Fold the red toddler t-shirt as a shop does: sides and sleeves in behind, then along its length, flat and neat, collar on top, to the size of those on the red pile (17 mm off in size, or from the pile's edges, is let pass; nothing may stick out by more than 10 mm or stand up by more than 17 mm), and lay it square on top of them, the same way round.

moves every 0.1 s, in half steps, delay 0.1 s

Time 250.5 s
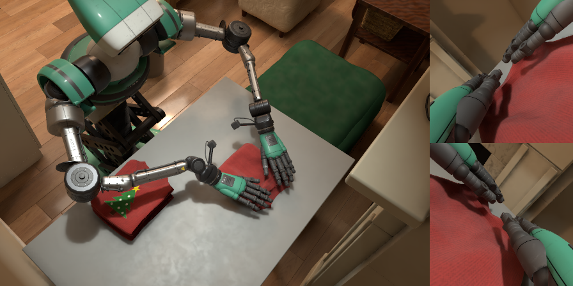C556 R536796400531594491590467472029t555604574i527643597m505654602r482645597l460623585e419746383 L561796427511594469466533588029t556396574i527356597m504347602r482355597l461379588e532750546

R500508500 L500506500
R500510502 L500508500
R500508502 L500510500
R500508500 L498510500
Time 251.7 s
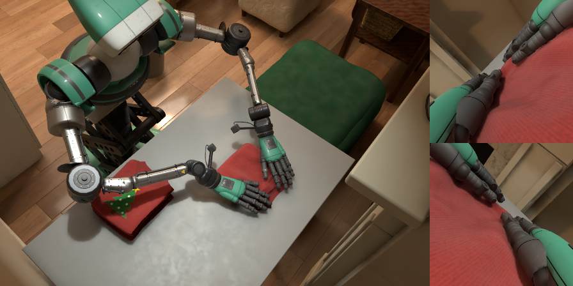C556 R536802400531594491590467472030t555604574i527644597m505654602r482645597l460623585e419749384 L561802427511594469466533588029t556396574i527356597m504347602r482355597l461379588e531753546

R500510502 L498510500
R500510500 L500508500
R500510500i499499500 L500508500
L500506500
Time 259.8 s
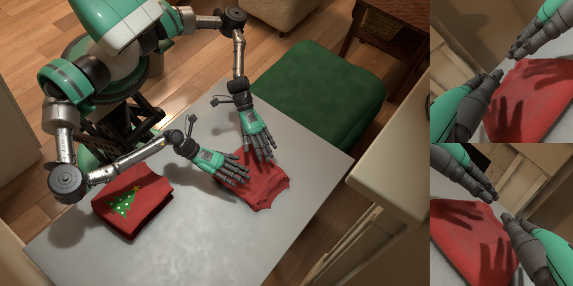C556 R518782416530595495588471463030t555604574i527644597m505653602r483644598l460623585e410743381 L543782443508595471456529585030t556396575i527357597m504347602r483358601l460376584e529746563

R502458504508510503500 L496458500499488510500r500501500
R502460504508508503500 L496460498501488508500r499497496
R502464502508510501500 L496462498501488508500
R500466504508510501500e510482501 L496466498501490508500e507484491
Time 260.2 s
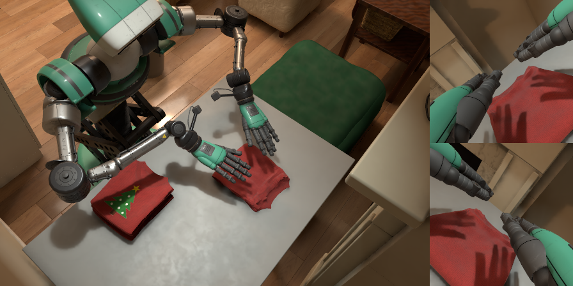C556 R519775417528596498586474456030t555604574i527644597m505653602r483644598l460623585e413740381 L542775443505596472448526581029t555396574i527357597m504347602r483359603l460376584e530744561

R500468504506508501500 L496468498501492508500
R502470504506506501500 L496470500501492506500r500497496
R502474504506506501500 L496474500499492506500
R500484502 L498482500
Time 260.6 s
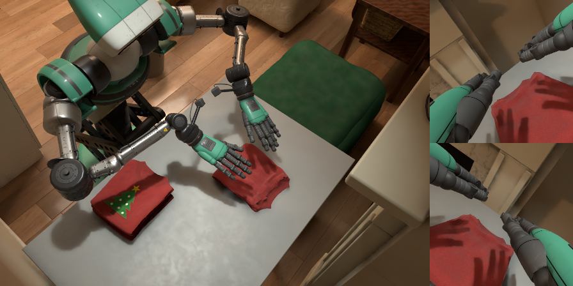C556 R519769418527596502583477450030t555604574i527644597m505653602r483644598l460623585e415737381 L541769443501596472441523578029t555396574i527357597m504347602r483358601l460376584e531742560

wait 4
R500500500
hold
hold
R500500500 Lr499496495
Lt504503501i499502502m500501500
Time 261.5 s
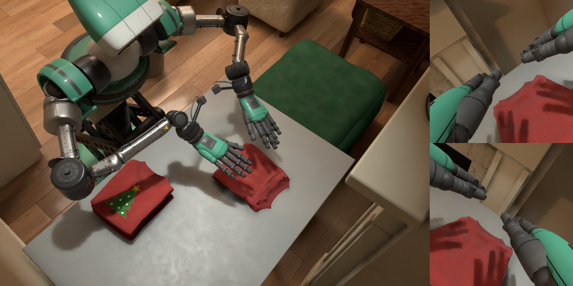C556 R519767418527596502583478449030t555604574i527644597m505653602r483644598l460623585e415737381 L541767443501596472440523577029t555396574i527357597m504347602r483358601l460376584e531742560

Lt520522513i498511511m500508507r500497497
R500500500 Lt521551532i496523521m500520516r502509508l502504505
Lt496577544i495532523m499529518r504525518l506511512
Lt451590538i497523515m500536515r504526517l509513513
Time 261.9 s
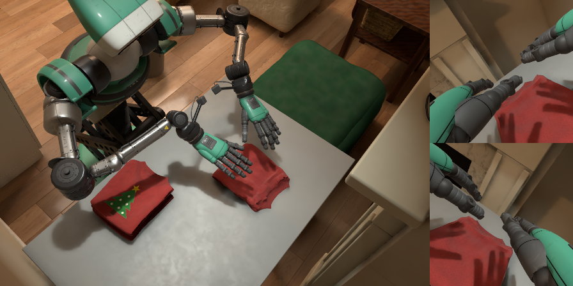C556 R519768418527596502583478449030t555604574i527644597m505653602r483644598l460623585e415737381 L541767443501596472440523577055t576442605i523378616m504366617r484367609l462380589e531742560

Lt442569519i498516508m500526508r503524512l509512511
Lt457539502m500515503r502515506
Lt482516497l503506504
Ri500501498 Lt493506498l501503502
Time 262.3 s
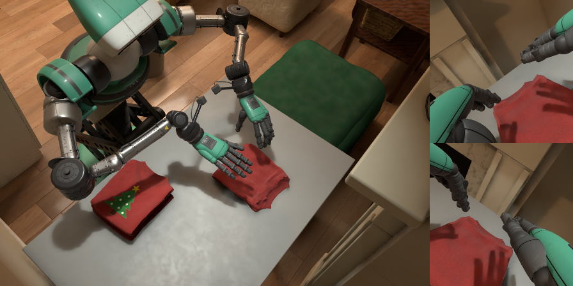C556 R519768418527596502583478449030t555604574i527644597m505653602r483644598l460623585e415737381 L541767443501596472440523577096t518510624i521394624m504393625r488392621l471395602e531742560

Rt505497501i499499501m500499500 Ll501500500
Rt520478513i498490510m500493506r500498502l500499501
Rt520449531i496480518m500478516r502488511l502496505
Rt496423544i496472522m499469518r503478517l505494508
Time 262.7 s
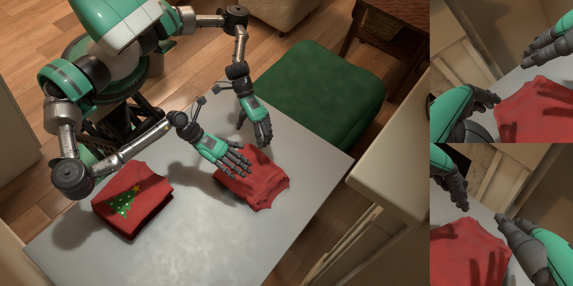C556 R519768418527596502583478449041t573583588i525634607m505644610r483641602l461622586e415737381 L541767443501596472440523577096t515513623i521394624m504393625r488393622l472398603e531742560

Rt452411537i496473517m499469514r504472518l509487513
Rt445436520m500478508r503482510l509487511
Rt458464504i499490505m500485504r502485507l506491507
Rt482483497r501491503l503495503
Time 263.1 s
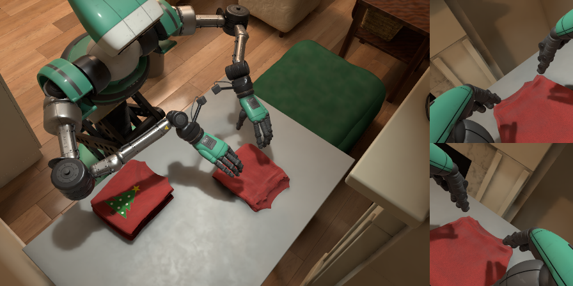C556 R519768418527596502583478449096t521494625i521606624m504609625r487611620l471607600e415737381 L541767443501596472440523577096t515513623i521394624m504393625r488393622l472398603e531742560

Rt492491497l501497502
Rt496495498
R502498502 L502500502 B500500499
R504498504 L505500506500498500500 B500500497
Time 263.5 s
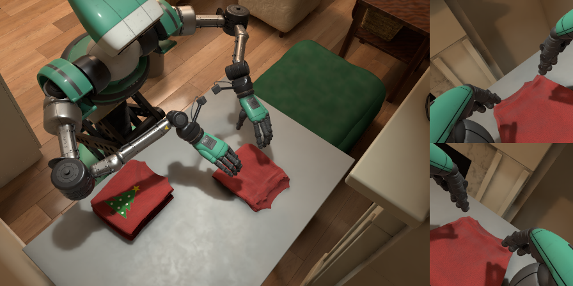C556 R519768418527596502583478449096t516488623i521606624m504607626r488607621l471605602e415737381 L541767443501596472440523577096t515513623i521394624m504393625r488393622l472398603e531742560

R507498505500498500500t499500500 L505500508 B499500495
R507500507 L505498510500498500500 B499501494
R509500511500496498500 L505498512500498500500 B499501493
R511500513 L507498513500496500500 B499501492
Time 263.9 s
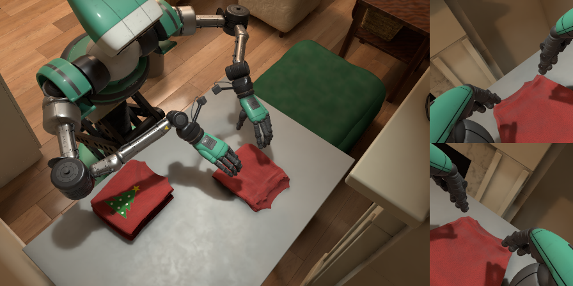C556 R519767418528596502583478449096t515488623i521606624m504607626r488607621l472605602e415737382 L541767443501596472440523577096t515513623i521394624m504393625r488393622l472398603e531741560

R515500510500496500500 L510500515500496500500 B498501490
R515498512500496500500 L512498517500496500500 B498501489
R516498516500494500500 L512498519500494500500 B498501487
R518498518500494500500 L514500521500494500500 B498501486
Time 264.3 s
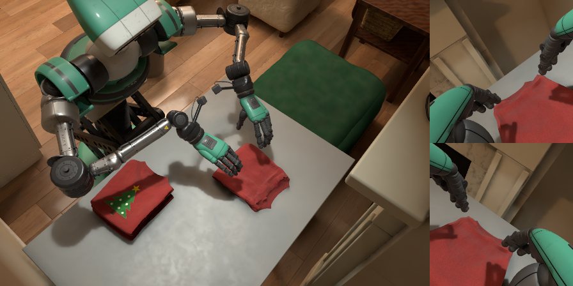C556 R519768418527596502583478449096t515488623i521606624m504607626r488607621l472605602e414737384 L541767443501596472440523576096t515513623i521394624m504393625r488393622l472398603e532741560

R520500518500494500500 L514500523502494500500 B498501485
R522498520500494500500e523494508 L517500526502494500500 B497502484
R524498520500494500500e523494508 L517500526500494500500 B497502483
R524498522500492500500e523496508 L519500528500492500500 B497502482
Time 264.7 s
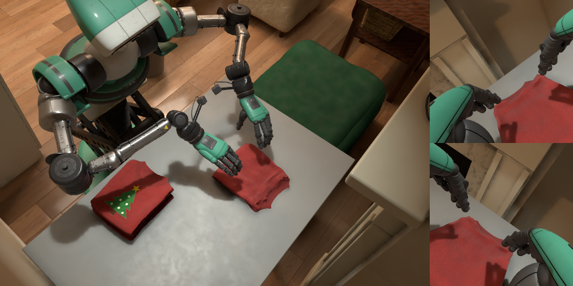C556 R519767418527596502583478449096t515488623i521606624m504607626r488607621l472605602e412737386 L541767443501596472440523577096t515513623i521394624m504393625r488393622l473398603e532740560

R527500525500492500500 L519498530500492500500 B497502481
R527502523500492498500 L519500530500492500500 B497502479
R529500525500492498500 L522498534500492500500 B497502478
R529498529500492500500 L522498534500490500500 B497502478
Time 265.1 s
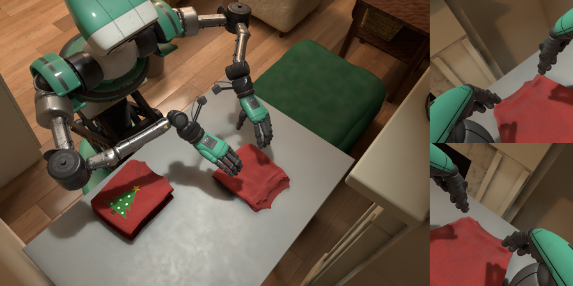C556 R519768418527596502583477449096t515488623i521606624m504607626r488607621l472605602e410737389 L541767443501596472440523577096t515513623i521394624m504393625r488393622l473398603e533739560

R531498529500490500500 L522498534500490500500 B496502478
R531498529500490500500 L524500536500492500500 B496502477
R531500529500490500500 L526500537500492500500 B496502476
R533500529500490500500e532494513 L524500538500490500500 B496502475
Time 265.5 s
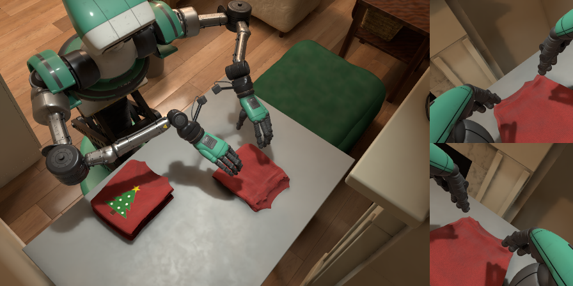C556 R519768418527596502583478449096t515488623i521606624m504607626r488607621l472605602e408737394 L541767443501596472440523577096t515513623i521394624m504393625r488393622l473398603e533737561

R535500530500490498500e532494513 L524500540500490500500 B496502474
R535498530500490498500 L524498540500490500500 B496503474
R536498532500490498500 L526498539502490500500 B496503474
R536498532500490500500 L526500539502490500500 B496503474
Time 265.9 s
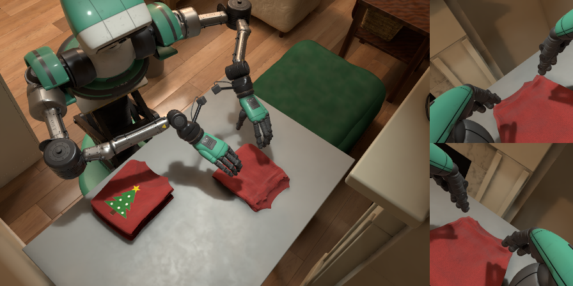C556 R519768418527596502583477449096t515488623i521606624m504607626r488607621l472605602e406737398 L541767443501596472440523577096t515513623i521394624m504393625r488393622l473398603e533734561

R536498532500490500500 L526500539500490500500 B496502474
R535498530500490500500 L526498539500490500500 B496502474
R536498532500490498500 L527498541500488500500 B496502474
R534498533500490498500e532494517 L526498539500488500500 B496503473
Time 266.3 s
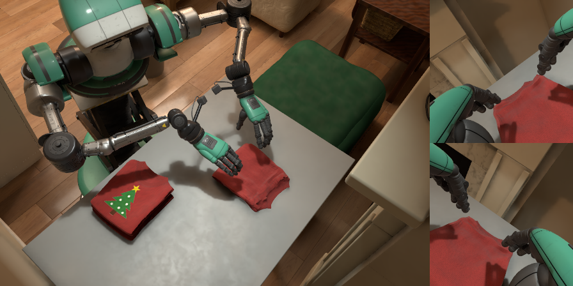C556 R519768418527596502583478449096t515488623i521606624m504607626r488607621l472605602e404737404 L541767443501596472440523577096t515513623i521394624m504393625r488393622l473398603e532731561

R536500532500490500500 L526500539500490500500 B496503473
R536498532500490500500 L526500539500490500500 B496503474
R533500531500490500500 L524502540500490500500 B496502475
R533498529500490498500 L524500538500490500500 B496502475
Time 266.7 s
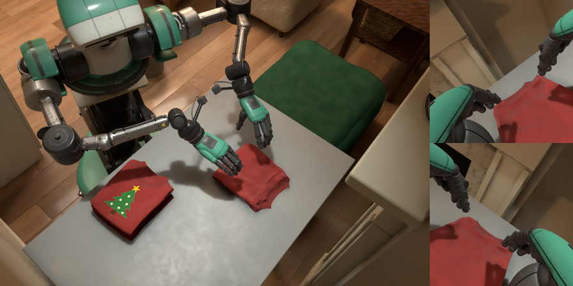C556 R519768418527596502583478449096t515488623i521606624m504607626r488607621l472605602e403736410 L541767443501596472440523577096t515513623i521394624m504393625r488393622l473398603e531727561

R533500529500490498500 L524498538500490500500e480492534 B496502475
R533500531502490500500 L524498538502490500500 B496503476
R533498531500490500500 L524498538502492500500 B496503476
R531496527500492500500 L524500536500492500500 B496502477
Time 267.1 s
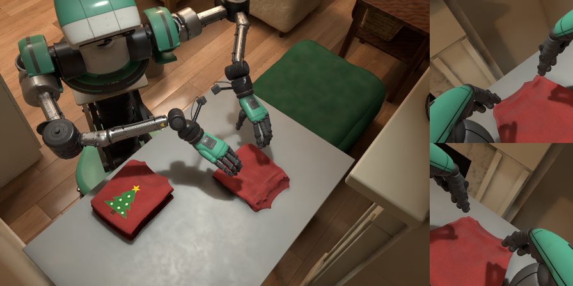C556 R519768418527596502583478449096t515488623i521606624m504607626r488607621l472605602e402737415 L541767443501596472440522577096t515513623i521394624m504393625r488393622l473398603e530725561

R529500525500492500500e526492515 L522500534500492500500 B497502478
R527500525500492498500 L519498530500490498500 B497502479
R527498525500492498500 L521498530500492500500 B497502479
R527502523500492500500 L521502530500492500500 B497502480
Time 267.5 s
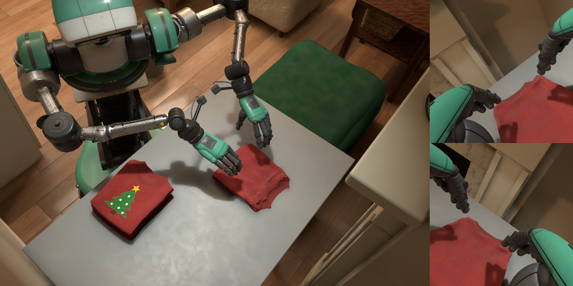C556 R519768418527596502583478448096t515488623i521606624m504607626r488607621l472605602e401736420 L541767442501596472440523577096t515513623i521394624m504393625r488393622l473398603e529723561

R525498524500492500500 L519498528500492500500 B497502481
R524498522500492500500 L517498526500492500500 B497502483
R522498518500494500500 L517500524500494500500 B497501484
R520498518500494498500 L514500523500494500500 B498501485
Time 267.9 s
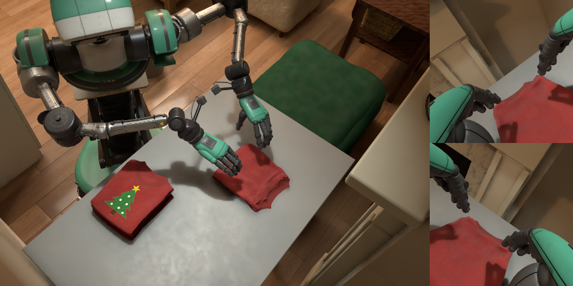C556 R519767418527596502583478449096t515488623i521606624m504607626r488607621l472605602e401736425 L541767443501596472440523577096t515513623i521394624m504393625r488393622l473398603e528721561

R518500516 L512500521 B498501486
R518500514500496500500 L512498519500496500500 B498501487
R516500514500496500500 L512498519500496500500 B498501488
R514498515500496500500 L510498515500496500500 B498501490
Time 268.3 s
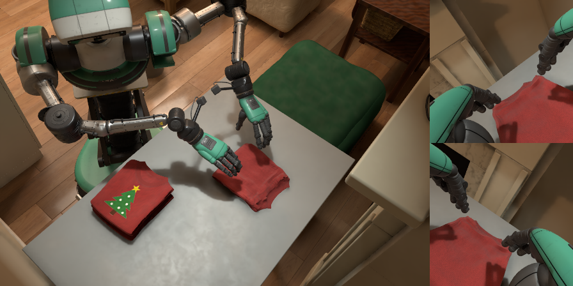C556 R519768418527596502582478448096t515488623i521606624m504607626r488607621l472605602e400736428 L541767442500596472441523577096t515513623i521394624m504393625r488393622l473398603e526719560

R511498509500496500500 L509500513502496500500 B499501492
R511498509 L507500509 B499501493
R509500507500498500500 L507500507500498500500 B499501494
R505500506500498500500 L505500506 B499500495
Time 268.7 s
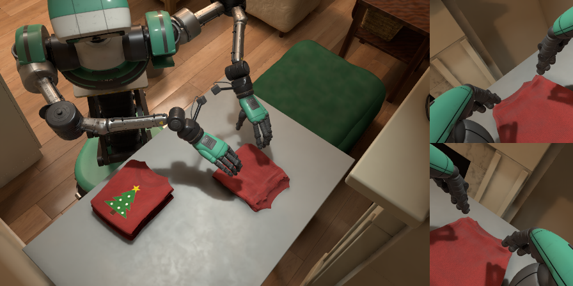C556 R519768418527596502582478448096t515488623i521606624m504607626r488607621l472605602e400736430 L541767442500596472441522577096t515513623i521394624m504393625r488393622l473398603e526718560

R502498504 L503498506500498500500
L500498504 B500500498
R500500500
hold
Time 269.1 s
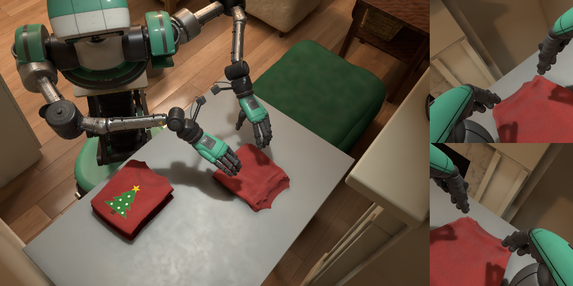C556 R519767418527596502582478448096t515488623i521606624m504607626r488607621l472605602e400736430 L541767442500596472440522577096t515513623i521394624m504393625r488393622l473398603e526718560

hold
hold
hold
hold
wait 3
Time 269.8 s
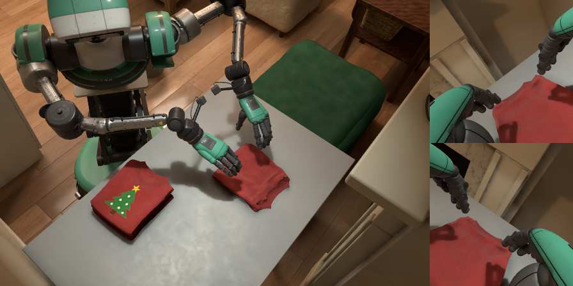C556 R519768418527596502582478448096t515488623i521606624m504607626r488607621l472605602e400736430 L541767442500596472440522577096t515513623i521394624m504393625r488393622l473398603e526718560

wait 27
R498504502t500508502i500493502m500497500r500496500l500498501 L498504502t500497501i500503501m500503500r500503500l500503502
R496508502t500514502i500487502m500491500r500490500l501494504e496494496 L498508504t500492501i500508501m500509500r500509500l500507504
R494512503t500516501i500485501m500488500r500487500l501492505e493490495 L497512506t500489501i500512501m500512500r500512500l500510505
R494510503t500512500i500489500m500489500r500487500e491490495 L497512506t500489500i500513500m500512500r500512500l500510504
R492512505500500498500t500510500i500491500m500489500r500487500l500494503e489498493 L497512506t500488500i500512500m500512500r500512500l500511502
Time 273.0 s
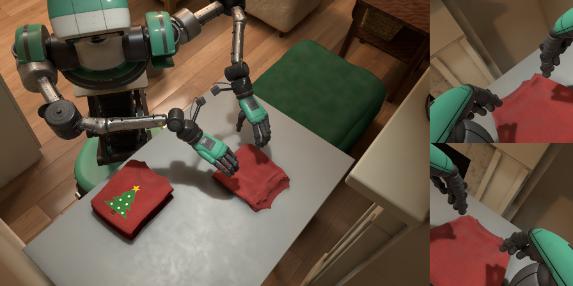C556 R518769418527596502582478448076t515503625i521591626m504596626r488595621l472598606e399735430 L540769443500596472441522577084t515503624i521405625m504404625r488403622l472406608e525718561

R494514505t500511500i500490500m500488500r500487500l500492503 L497512506t500487500i500512500m500512500r500512500l500511501
R494516503t500513500i500490500m500488500r500488500l500488502 L496514504498500498500t500487500i500512500m500512500r500512500l500512500
R494516503t500511500i500490500m500488500r500488500l500489501 L498516504t500488500i500512500m500512500r500512500l500505500
R494516503t500503500i500495500m500488500r500495500l500489500 L499518506t500489500i500506500m500511500r500511500l500505500
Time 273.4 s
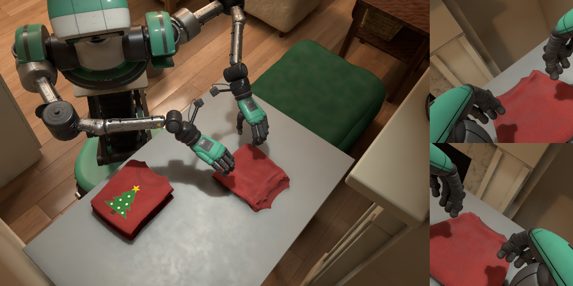C556 R517772419528596502582477448049t515516625i521579626m504582626r488579621l473585610e397736429 L540772444501596472441523577053t515488624i521420625m504419625r488419622l472421609e525718561

R496516504t500502500i500494500m500494500r500495500l500496500 L498518504500502500500t500496500i500505500m500505500r500505500l500504500
R496518502500500498500t500499500i500497500m500500499l500494500 L498518504t500498500i500503500m500504500r500503500
R496518502t500509498i500493498m500499499 L498518502t500501500i500501500m500501500
R498520500t500501500i500499500m500498500l500499500 L498518502t500492499i500504499m500503499
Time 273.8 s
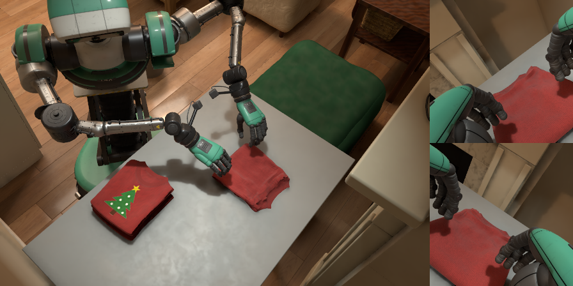C556 R516776419529596502582476448039t515519625i521572626m504575625r488573621l472577609e396738428 L539776445501596471441524577039t515481624i521427625m504427625r488426622l472425609e525718562

R500518502t500505499i500498499m500498500l500499500 L498518500498500500500t500499500i500501500m500501500
R500518500t500498501i500502501 L500518500t500495500i500503500m500501500
R500516500t500499500m500499500 L500516500t500501501i500499501m500499501
R500516500 L500516500i500499500
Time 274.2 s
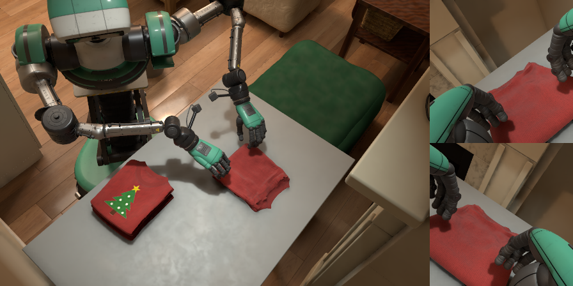C556 R516780419529596502582476448034t515523624i521571625m504573625r488573621l472575609e396740428 L539780445501596471441524577033t515477624i521429625m504428625r488427622l472426609e525719561

R500514500 L500514500
R500514500 L500514500t500501500
R500512500 L500512500
R500512500 L500512500
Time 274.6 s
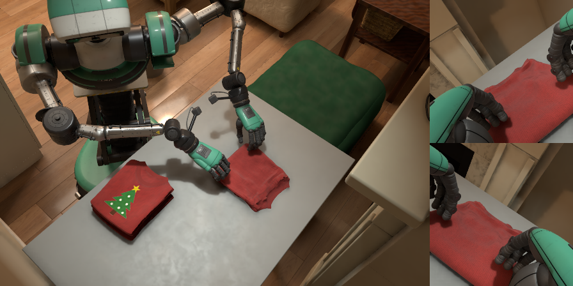C556 R516783419529596502582476448035t515522624i521572626m504572625r488573621l472575609e396742429 L539783445501596471441524577035t515478625i521428625m504428626r488427622l472426609e526720560

R500510500 L500510500
R500506500 L500506500
R500502500 L500502500
hold
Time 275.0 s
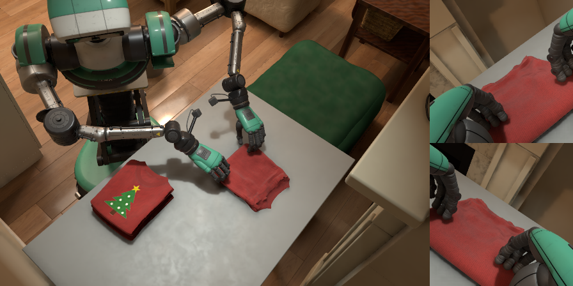C556 R516785419529596502582476448035t515522624i521572626m504572625r488573621l472575609e396743429 L539785445501596471441524577036t515479625i521428625m504428626r488427622l472426609e526720560

hold
hold
R500504500 L500504502
R500510500 L502510502
R500514500498502500500e500500500 L502514502502500500500
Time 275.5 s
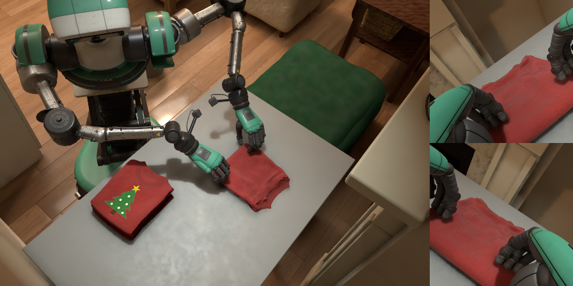C556 R516786419529596502582476448035t515522624i521572626m504572625r488573621l472575609e396743429 L540786445501596471441524577036t515479625i521428625m504428626r488427622l472426609e526721560

R500514498 L502514500
L500510500
R498502500
hold
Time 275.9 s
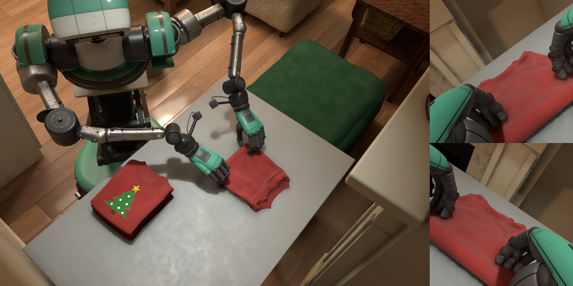C556 R516788419529596501582476448035t515522624i521572626m504572625r488573621l472575609e397743429 L540788445501596471441524577036t515479625i521428625m504428626r488427622l472426609e527721559

hold
hold
R500502500 L500502500
R500504500 L500504500
R500506502 L500504500
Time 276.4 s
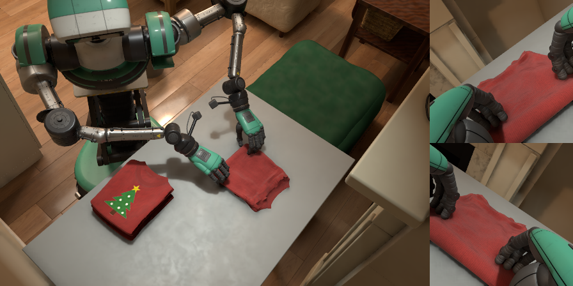C556 R516788419529596501582476448035t515522624i521572626m504572625r488573621l472575609e396744429 L540788445501596471441524577036t515479625i521428625m504428626r488427622l472426609e527721559

R500506502 L500504500
R500506502 L498504500
R502508500 L498506500
R502506500 L500508498
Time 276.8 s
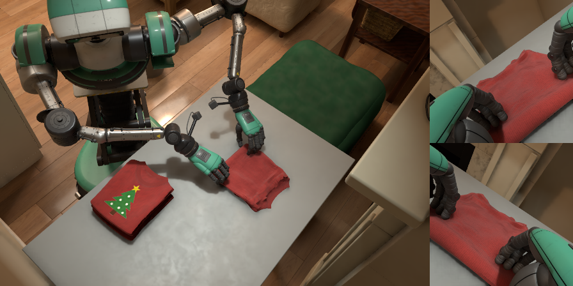C556 R516789419529596501582476448034t515522624i521572626m504572625r488573621l472575609e397744429 L539789445501596471441524577035t515478625i521428625m504428626r488427622l472426609e527721559

Rt501499501
L502506498m500501499r499501500
Rt501498501m500500501
R502508500
hold
Lt501501500
Rt501497500m500500499
Lm500500501
